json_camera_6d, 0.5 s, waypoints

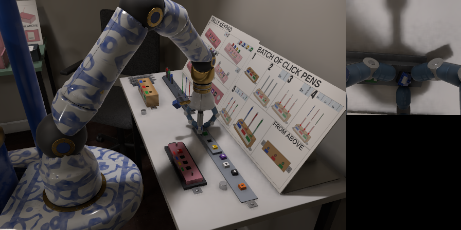R 96 47 1050, 1 86 51, 15 -51 85, 22, tips 0 -19 132, 16 10 132, -17 10 132. Camera 596, -2 -86 -52
{"arm": {"position": [0.096, 0.047, 1.050], "rotation": [-0.989, -0.064, 0.133, 0.147, -0.508, 0.849], "gripper": 0.022, "thumb": [0.000, -0.019, 0.132], "index": [0.016, 0.010, 0.132], "middle": [-0.017, 0.010, 0.132]}}

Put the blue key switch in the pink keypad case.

{"arm": {"position": [0.096, 0.047, 1.050], "rotation": [-0.989, -0.064, 0.133, 0.147, -0.508, 0.849], "gripper": 0.011, "thumb": [0.000, -0.013, 0.132], "index": [0.011, 0.006, 0.132], "middle": [-0.013, 0.007, 0.132]}}
